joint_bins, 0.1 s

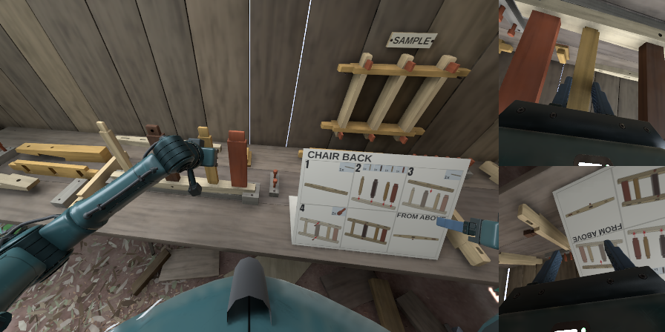R joints -10 18 53 131 -140 95 168, 329 -501 179, 65 -17 -74, 25 97 0, 80. L joints 44 33 -49 113 20 -81 49, 555 133 199, 74 -8 -67, 11 99 0, 37. Torso joints 442. Base. Head 0 43. Camera 112 0 575, 73 0 -68, 0 -100 0

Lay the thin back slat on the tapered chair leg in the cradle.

128 128 128 128 128 128 128 186 127 128 128 128 127 129 128 63 128 128 128 128 128 128
